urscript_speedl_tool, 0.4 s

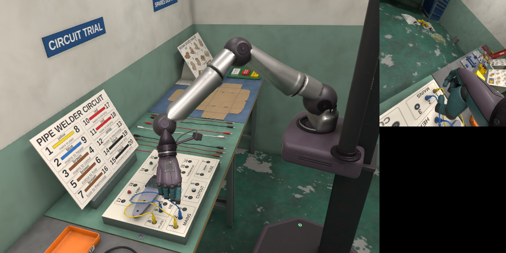R -86 679 725, 0 100 0, 10 0 -100, 12, tips 18 28 106, 18 66 108, 6 44 74, -10 40 66, -21 39 60. Base. Camera 1591, -3 50 87, 100 7 0

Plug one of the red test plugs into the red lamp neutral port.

speedl(in_tool([0.002, -0.005, -0.002, -0.01, 0.00, 0.04]), a=5)
rq_move(223)
set_thumb([0.000, 0.000, 0.000])
set_index([0.000, 0.000, 0.000])
set_middle([0.000, 0.000, 0.000])
set_ring([0.000, 0.000, 0.000])
set_little([0.000, 0.000, 0.000])
set_base([0.000, 0.000, 0.000])
